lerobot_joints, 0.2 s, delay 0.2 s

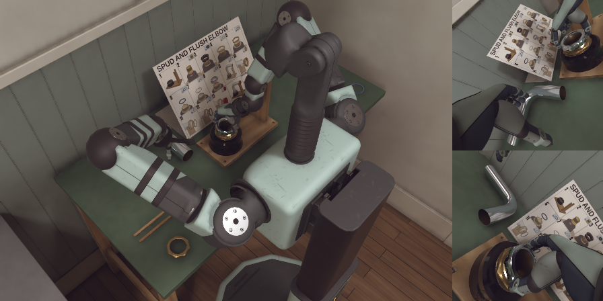R joints 128 17 17 127 17 34 -10, 457 -175 889, -1 1 -100, 100 8 0, 62, tips 8 3 104, 21 77 105, 8 80 105, -8 37 46. L joints 122 23 44 115 26 14 -41, 493 54 947, 0 0 -100, -82 58 0, 76, tips 13 5 105, 18 -84 105, 3 -84 105, -10 -84 102. Torso joints 755. Base. Camera -239 533 2013, 43 -44 -79, -72 -70 0
{"right_j1.pos": 127.9, "right_j2.pos": 17.1, "right_j3.pos": 17.1, "right_j4.pos": 127.3, "right_j5.pos": 17.5, "right_j6.pos": 34.1, "right_j7.pos": -10.1, "right_grip.pos": 77, "right_thumb_x.pos": 8.0, "right_thumb_y.pos": 3.1, "right_thumb_z.pos": 104.5, "right_index_x.pos": 21.1, "right_index_y.pos": 76.6, "right_index_z.pos": 105.4, "right_middle_x.pos": 8.0, "right_middle_y.pos": 79.7, "right_middle_z.pos": 105.3, "right_ring_x.pos": -8.3, "right_ring_y.pos": 36.5, "right_ring_z.pos": 46.4, "left_j1.pos": 122.3, "left_j2.pos": 23.3, "left_j3.pos": 44.3, "left_j4.pos": 114.6, "left_j5.pos": 26.0, "left_j6.pos": 14.0, "left_j7.pos": -40.7, "left_grip.pos": 94, "left_thumb_x.pos": 12.6, "left_thumb_y.pos": 4.8, "left_thumb_z.pos": 104.8, "left_index_x.pos": 17.6, "left_index_y.pos": -83.9, "left_index_z.pos": 105.1, "left_middle_x.pos": 3.4, "left_middle_y.pos": -83.8, "left_middle_z.pos": 105.5, "left_ring_x.pos": -10.2, "left_ring_y.pos": -83.6, "left_ring_z.pos": 102.4, "t1.pos": 754.9, "forward.pos": 0.0, "left.pos": 0.0, "turn_left.pos": 0.0}

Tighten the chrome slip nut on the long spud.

{"right_j1.pos": 128.2, "right_j2.pos": 18.7, "right_j3.pos": 16.1, "right_j4.pos": 127.1, "right_j5.pos": 14.3, "right_j6.pos": 33.0, "right_j7.pos": -16.3, "right_grip.pos": 62, "right_thumb_x.pos": 7.5, "right_thumb_y.pos": 3.0, "right_thumb_z.pos": 104.5, "right_index_x.pos": 20.9, "right_index_y.pos": 77.7, "right_index_z.pos": 105.4, "right_middle_x.pos": 7.8, "right_middle_y.pos": 80.7, "right_middle_z.pos": 105.3, "right_ring_x.pos": -8.3, "right_ring_y.pos": 36.6, "right_ring_z.pos": 46.3, "left_j1.pos": 122.3, "left_j2.pos": 23.3, "left_j3.pos": 44.3, "left_j4.pos": 114.7, "left_j5.pos": 26.0, "left_j6.pos": 14.0, "left_j7.pos": -40.7, "left_grip.pos": 94, "left_thumb_x.pos": 12.6, "left_thumb_y.pos": 4.8, "left_thumb_z.pos": 104.8, "left_index_x.pos": 17.5, "left_index_y.pos": -83.8, "left_index_z.pos": 105.1, "left_middle_x.pos": 3.4, "left_middle_y.pos": -84.0, "left_middle_z.pos": 105.5, "left_ring_x.pos": -10.2, "left_ring_y.pos": -83.2, "left_ring_z.pos": 102.3, "t1.pos": 754.9, "forward.pos": -0.2, "left.pos": 0.1, "turn_left.pos": 0.0}
